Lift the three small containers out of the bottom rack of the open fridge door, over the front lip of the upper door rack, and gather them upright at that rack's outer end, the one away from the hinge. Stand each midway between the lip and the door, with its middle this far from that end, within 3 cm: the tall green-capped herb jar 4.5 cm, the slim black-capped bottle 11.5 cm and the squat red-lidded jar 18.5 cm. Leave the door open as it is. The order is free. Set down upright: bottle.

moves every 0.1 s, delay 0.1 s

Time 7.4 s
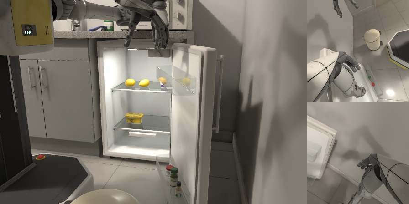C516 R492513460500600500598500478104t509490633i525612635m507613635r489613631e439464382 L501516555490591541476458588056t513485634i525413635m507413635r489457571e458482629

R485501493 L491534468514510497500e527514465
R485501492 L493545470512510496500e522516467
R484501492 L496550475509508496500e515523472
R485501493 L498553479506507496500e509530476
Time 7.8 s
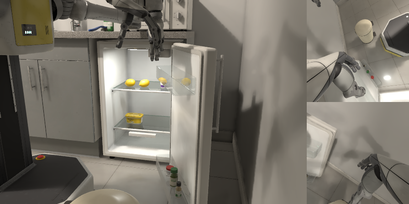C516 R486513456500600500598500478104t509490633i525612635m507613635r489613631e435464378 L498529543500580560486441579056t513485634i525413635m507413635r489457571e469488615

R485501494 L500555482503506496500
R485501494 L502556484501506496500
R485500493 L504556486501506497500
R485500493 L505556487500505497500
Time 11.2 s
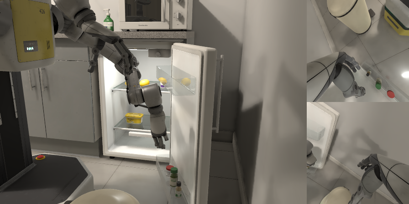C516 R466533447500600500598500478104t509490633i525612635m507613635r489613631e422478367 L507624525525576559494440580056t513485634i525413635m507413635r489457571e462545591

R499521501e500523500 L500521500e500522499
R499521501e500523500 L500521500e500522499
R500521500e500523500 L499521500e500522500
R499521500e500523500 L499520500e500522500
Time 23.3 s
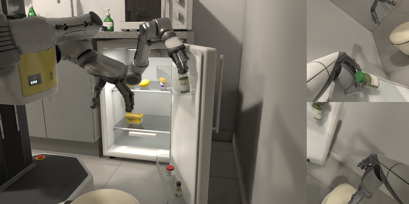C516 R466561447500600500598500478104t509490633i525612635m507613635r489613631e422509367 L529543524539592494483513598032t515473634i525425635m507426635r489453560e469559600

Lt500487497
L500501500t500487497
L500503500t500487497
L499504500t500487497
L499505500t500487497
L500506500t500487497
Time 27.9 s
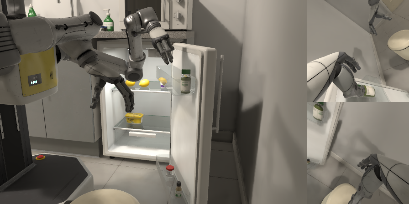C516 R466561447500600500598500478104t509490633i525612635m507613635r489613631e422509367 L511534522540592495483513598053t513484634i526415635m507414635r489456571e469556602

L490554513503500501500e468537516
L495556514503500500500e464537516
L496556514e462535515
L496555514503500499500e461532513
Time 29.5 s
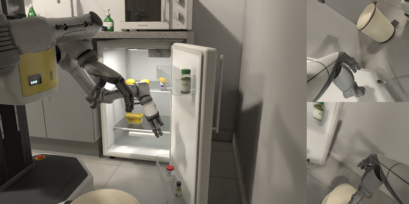C516 R466561447500600500598500478104t509490633i525612635m507613635r489613631e422509367 L504626549541591506484501599053t513484634i526415635m507414635r489456571e411595619

L511547530
L512545531
L512544533e501499501
L513543534
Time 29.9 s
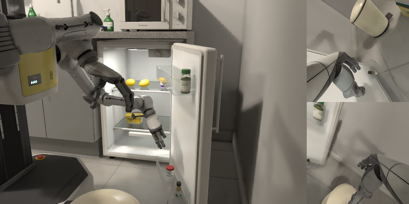C516 R466561447500600500598500478104t509490633i525612635m507613635r489613631e422509367 L508647561541591506484500599053t513484634i526415635m507414635r489456571e408594621

L513543533
L512539530
L511535527
L509530523
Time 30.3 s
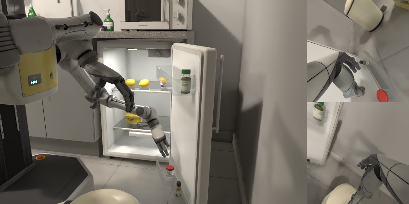C516 R466561447500600500598500478104t509490633i525612635m507613635r489613631e422509367 L514665575542591506484501599053t513484634i526415635m507414635r489456571e412593621

L508525520
L506520516
L505514512
L502508507
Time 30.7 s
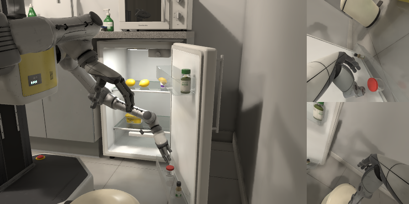C516 R466561447500600500598500478104t509490633i525612635m507613635r489613631e422509367 L517677583542591506484501599053t513484634i526415635m507414635r489456571e417593618

hold
hold
hold
L503507500t500502500i500499500m500499500
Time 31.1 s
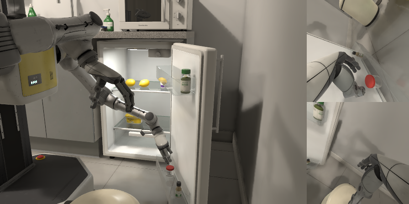C516 R466561447500600500598500478104t509490633i525612635m507613635r489613631e422509367 L518679585542591506484501599053t513484634i526415635m507414635r489456571e419593617

L506516500501500500500t499505500i500495500m500495500
L508524499
L508527500
L506526500
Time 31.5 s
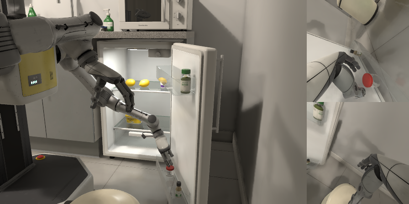C516 R466561447500600500598500478104t509490633i525612635m507613635r489613631e422509367 L520686585542591507484500599060t512487634i526411636m507411635r489456571e423595612

L504521500
L502515500501499500500
L501509500
L500504500
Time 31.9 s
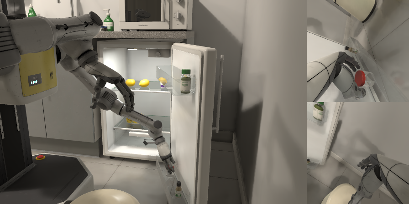C516 R466561447500600500598500478104t509490633i525612635m507613635r489613631e422509367 L522695585542591507484500599062t512488634i526410635m507410635r489456571e430597604

hold
L500499500
hold
hold
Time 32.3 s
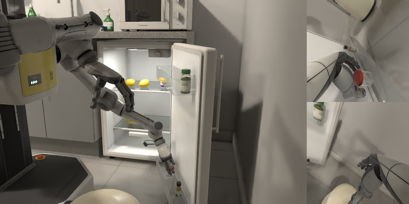C516 R466561447500600500598500478104t509490633i525612635m507613635r489613631e422509367 L522697585542591508483499599062t512488634i526410635m507410635r489456571e431597602

Lt500497500i500502500m500502500
Lt501493500i500505500m500505500
Lt502490500i500508500m500508500
Lt502489500i500510500m500510500
Lt502490500i500511500m500511500
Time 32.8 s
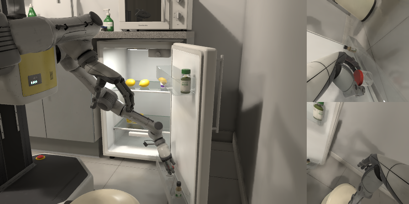C516 R466561447500600500598500478104t509490633i525612635m507613635r489613631e422509367 L522697585541591508483499599048t513481634i526416636m507416635r489456571e431597602

Lt499500500i500501500m500501500
Lt500496499i499502499m500500499r500500498
Lt501489498i499503499m500501499r500500497
Lt501487498i499506499m500504499r500500497
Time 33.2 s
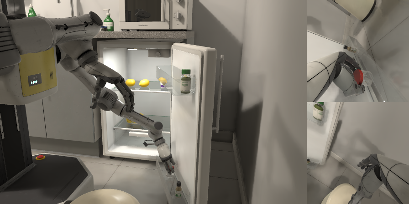C516 R466561447500600500598500478104t509490633i525612635m507613635r489613631e422509367 L522697585541591508483499599043t514478634i525419635m507420635r489456570e431597602

L500497499t501487498i499508499m500507499r500500497
L499495500t500488498i499509499r500500497
L499488500t500487498i499510499r500500497
L499480500t500487497m500507498r500500497
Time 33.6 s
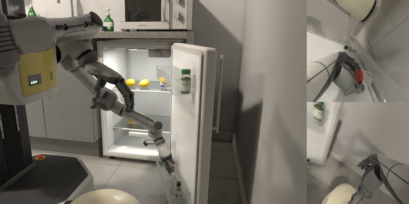C516 R466561447500600500598500478104t509490633i525612635m507613635r489613631e422509367 L522696585541591508483499599040t514477634i525420636m507421635r489456566e430597603

L499469500t501486497i499508498m500506498r500499497
L498461499t501486497r500499497
L496453496t501486497r500499497
L494447492t500486498r500499498
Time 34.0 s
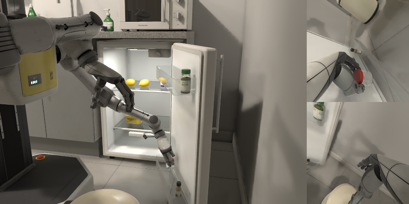C516 R466561447500600500598500478104t509490633i525612635m507613635r489613631e422509367 L522682585541591508483499599040t514477634i526420635m507421635r489455563e424595612

L492448482t500486498
L489452471t500486497r500498499
L487457463t500486497
L486460461t500486497e489506498
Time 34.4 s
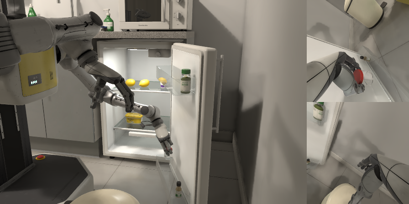C516 R466561447500600500598500478104t509490633i525612635m507613635r489613631e422509367 L518662576541591508483499599040t514477634i526420635m507421635r489454561e416591622

L486461459t500486497e492509493
L486462459499500500500t500486497e496509492
L486461458t500486497e500508490
L486461459499501500500t500486497e503508488
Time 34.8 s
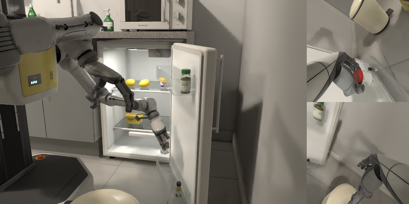C516 R466561447500600500598500478104t509490633i525612635m507613635r489613631e422509367 L512646559541591508483499599040t514477634i526420635m507421635r489453560e413593620

L486460461t500486497
L487458462t500486497
L488455466t500486497
L490451470t500486497
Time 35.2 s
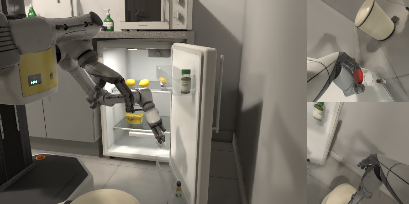C516 R466561447500600500598500478104t509490633i525612635m507613635r489613631e422509367 L507628543542591507483500599040t514477634i526420635m507421635r489453560e415596616

L492448476t500486497e523497491
L494446482t500486497
L496444488t500486497
L498443493t500486497
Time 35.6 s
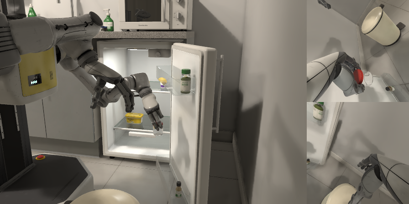C516 R466561447500600500598500478104t509490633i525612635m507613635r489613631e422509367 L504607533542590507483500599040t514477634i526420635m507421635r489453560e424595612

L499442498t500486497e534479500
L500441503t500486497e533476502
L500441507t500486497e532472505
L500442511t500486497e530468508
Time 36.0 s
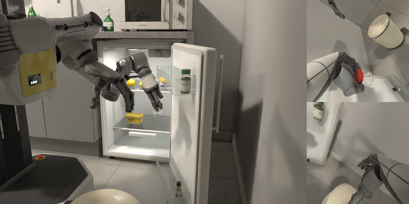C516 R466561447500600500598500478104t509490633i525612635m507613635r489613631e422509367 L503583533542590507483500599040t514477634i526420635m507421635r489453560e437586613

L499444515t500486497i500507499e526466510
L499444519t500486497e522465512
L498446523500500501500t500486497e518464514
L498447526t500486497e514463515
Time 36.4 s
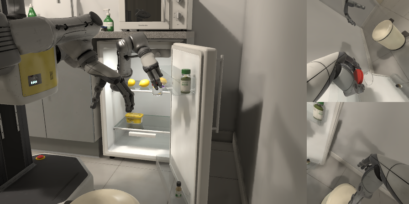C516 R466561447500600500598500478104t509490633i525612635m507613635r489613631e422509367 L503560540542590507483500599040t514477634i526420635m507421635r489453560e448573617

L498447528t500486497e511463515
L501448528500500502500t500486497
L514455527t500486497
L528463525499500502500t500486497e506460514
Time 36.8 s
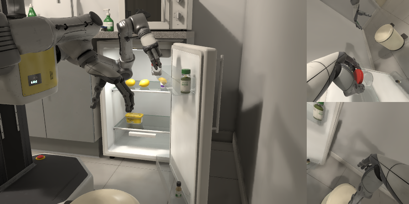C516 R466561447500600500598500478104t509490633i525612635m507613635r489613631e422509367 L503539551541591507483500599040t514477634i527420635m507421635r489453560e453557623

L541481519499500503500t500486497e507470507
L547499513t500486497
L538520507500500501500t500486497
L522534504t500486497i498508499
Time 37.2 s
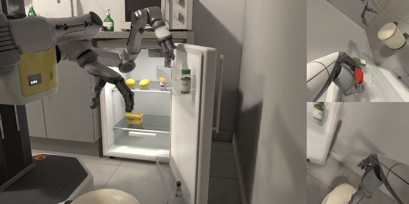C516 R466561447500600500598500478104t509490633i525612635m507613635r489613631e422509367 L520534558537593506484500599040t514477634i527420635m507421635r489453560e456546625

L508537502t500486497
L502534500t500486497
L499528499t500486497
L499522499t500486497
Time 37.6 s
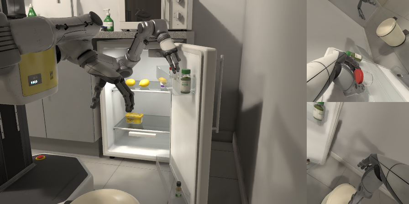C516 R466561447500600500598500478104t509490633i525612635m507613635r489613631e422509367 L524549559537593506484500599040t514477634i526420636m507421635r489453560e453554625

L498514499t500486497
L499508500t500486497
L499503500t500486497
Lt500486497
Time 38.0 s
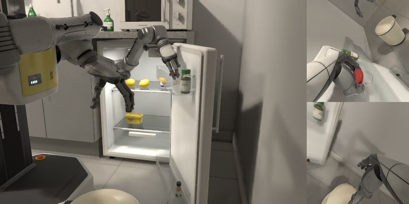C516 R466561447500600500598500478104t509490633i525612635m507613635r489613631e422509367 L524555559537593506483500599040t514477634i526420636m507421635r489453560e450558625

Lt500486497
Lt499486497
Lt499486497
Lt499486497
Lt499486497
Lt499486497
Lt499486497
Lt499486497
Lt499486497
Lt499486497
L498499500t499486497m500505499
L498501500t499486497
L499502499t499486497
L499503499t499486497m500506499
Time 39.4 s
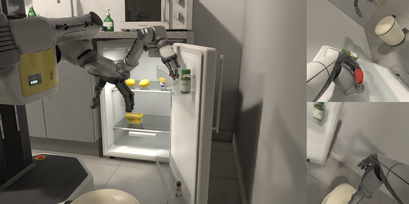C516 R466561447500600500598500478104t509490633i525612635m507613635r489613631e422509367 L523555559537593506483500599040t514477634i526420636m507421635r489453560e449559626

L499502500t499486497
L499502500t499486497
L499502500t499486497
L499504500t499486497
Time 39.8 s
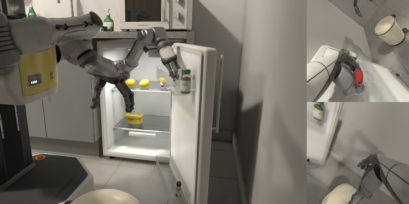C516 R466561447500600500598500478104t509490633i525612635m507613635r489613631e422509367 L523557559537593506483500599040t514477634i526420636m507421635r489453560e449560626

L500499500t499486497
Lt499486497
Lt499486497
Lt499486497i500508499
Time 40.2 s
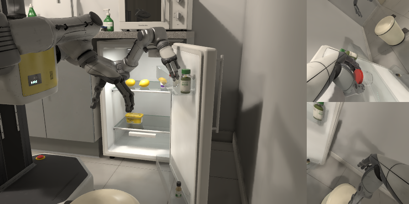C516 R466561447500600500598500478104t509490633i525612635m507613635r489613631e422509367 L523557559537593506484500599040t514477634i525420635m507421635r489453560e449559626

Lt499486497
Lt499486497
Lt499491498i499505499m500504499
Lt500498500i499501500m500501500
Lt500501500i500499500m500499500
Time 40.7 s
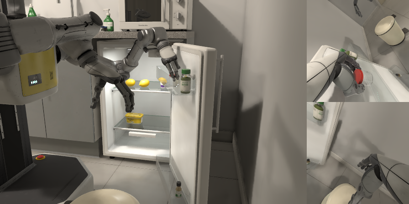C516 R466561447500600500598500478104t509490633i525612635m507613635r489613631e422509367 L523556559537593506483500599040t514477634i526420636m507421635r489453560e449559626

hold
Li500499500m500499500
Lt500501500i500499500m500499500
Lt499503500i500496500m500496500
Lt499508500i500493500m500493500r500502504
Li500495500r500503507
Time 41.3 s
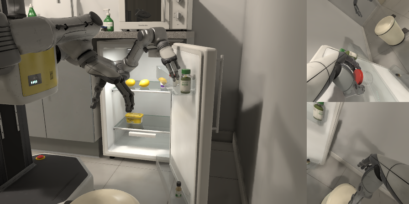C516 R466561447500600500598500478104t509490633i525612635m507613635r489613631e422509367 L523557559537593506483500599047t513480634i526416636m507417636r489453560e449559626

Lt499504500r500503507
Lr500501506
Lr500500504
L499496499r500500503
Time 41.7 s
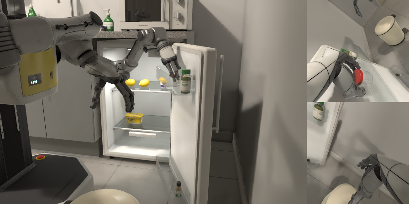C516 R466561447500600500598500478104t509490633i525612635m507613635r489613631e422509367 L523557559537593506483500599057t513486634i526412636m507413636r489456569e449559626

L497489499
L495479499
L494469499
L489463498
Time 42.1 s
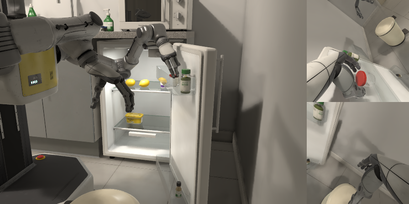C516 R466561447500600500598500478104t509490633i525612635m507613635r489613631e422509367 L522551559537593506483500599057t513486634i526412636m507413636r489457571e450557626

L475465496
L461474492499500500500
L453493487498500500500e490506506
L457514481497500500500
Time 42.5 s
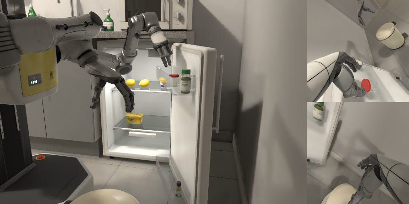C516 R466561447500600500598500478104t509490633i525612635m507613635r489613631e422509367 L511538556538592506483501599057t513486634i526412636m507413636r489457571e451549628

L474533475495500499500
L490543471493500498500
L499548470492500498500e484551481
L501549471492500497500e480552478
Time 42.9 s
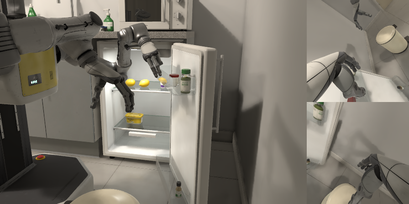C516 R466561447500600500598500478104t509490633i525612635m507613635r489613631e422509367 L502553545540592499483509598057t513486634i526412636m507413636r489457571e445562627

L502552475493500497500e475549479
L501553479495500497500e471545481
L501555484496500498500e468540483
L500556488497500498500e465535486
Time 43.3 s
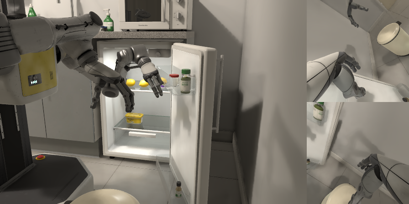C516 R466561447500600500598500478104t509490633i525612635m507613635r489613631e422509367 L503575535543590491483518597057t513486634i526412636m507413636r489457571e436582619

L500558493498500498500e464530488
L500558497e465526490
L501558499e469521491
L502558500e472517491
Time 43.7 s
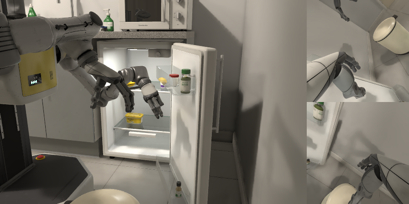C516 R466561447500600500598500478104t509490633i525612635m507613635r489613631e422509367 L504599532544589488484521596057t513486634i526412636m507413636r489457571e422595613

L505558501e477514491
L508557502e483512491
L511557503e489510490
L513556503e495508489
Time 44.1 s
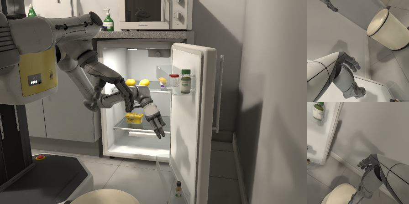C516 R466561447500600500598500478104t509490633i525612635m507613635r489613631e422509367 L506623533544589488484521596057t513486634i526412636m507413636r489457571e412601610

L516555503e501506489
L519554503e507504488
L521553504e513503487
L522551504e517501486
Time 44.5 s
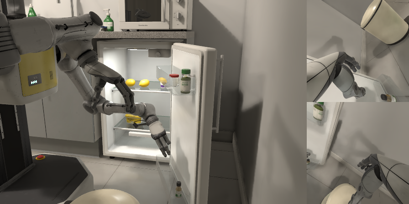C516 R466561447500600500598500478104t509490633i525612635m507613635r489613631e422509367 L514646534544589488484521596057t513486634i526412636m507413636r489457571e412603605

L521546504e519500486
L519540503e520499486
L516535503e519499487
L513529503e517499488
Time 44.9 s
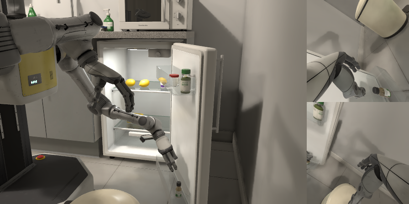C516 R466561447500600500598500478104t509490633i525612635m507613635r489613631e422509367 L522665535544589488484521596057t513486634i526412636m507413636r489457571e420604600

L510522502e514499489
L507515502
L504507501
hold
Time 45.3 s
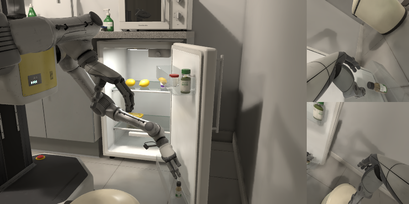C516 R466561447500600500598500478104t509490633i525612635m507613635r489613631e422509367 L526674536545589488484521596057t513486634i526412636m507413636r489457571e426603596

hold
L503506501t500499500i499501500m500501500
L507514502t501496500i499504500m500505500
L509521502t501495500i500505500
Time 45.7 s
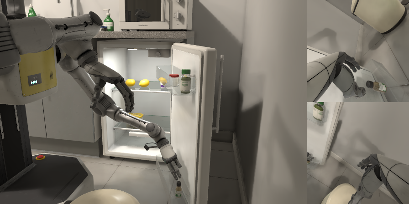C516 R466561447500600500598500478104t509490633i525612635m507613635r489613631e422509367 L527677536545589488484521596056t513486634i526413636m507413636r489457571e427603595

L507524502t501495500i500505500m500506500
L505522501t501496500i500505500
L504518501t500499500i500501500m500501500
L502513501t500494499i500504499m500503499r500500499
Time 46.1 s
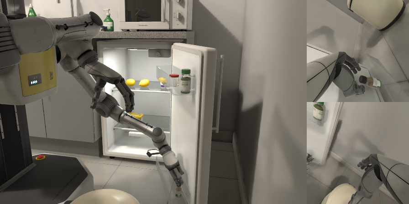C516 R466561447500600500598500478104t509490633i525612635m507613635r489613631e422509367 L530686536545589488484521596044t514480634i525419636m507420636r489457571e433602588

L501509499t500499500i500501500m500501500r500500501
Lt500497500i500503500m500502500r499500500
Lt500501500i500499500m500499500r500500501
L499499501t500501500
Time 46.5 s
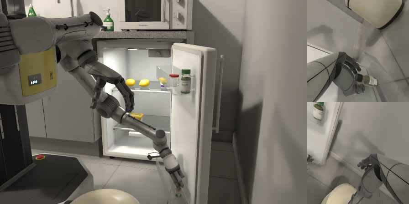C516 R466561447500600500598500478104t509490633i525612635m507613635r489613631e422509367 L531690536545589488484521596039t514477634i525422635m507421635r489457571e436602584

hold
Lt500499500i500502500m500502500
Lt501496500i500506500m500506500
Lt501492500i500509500m500509500
Lt502490500i500510500m500510500
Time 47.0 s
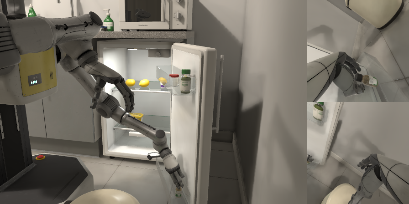C516 R466561447500600500598500478104t509490633i525612635m507613635r489613631e422509367 L530690537545589489484521596038t514477634i525423635m507423635r489457572e436602585

Lt501491501i500509500m500505500
Lt501493501i500505500m500505500
Lt500502500i500501500m500501500
Lt500497498i499502499m500503499r500500499
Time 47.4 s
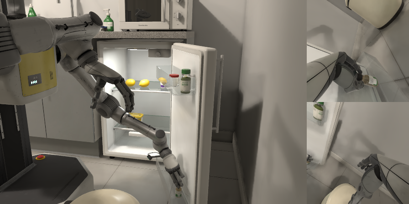C516 R466561447500600500598500478104t509490633i525612635m507613635r489613631e422509367 L530690537545589489484521596019t515468635i526433636m507431635r489457572e436602585

Lt501491497i499504499m500504498r500500497
Lt501486496i499506498m500505498
Lt501488496r500500497
L500497499t501487497i499507498m499507498r500500497
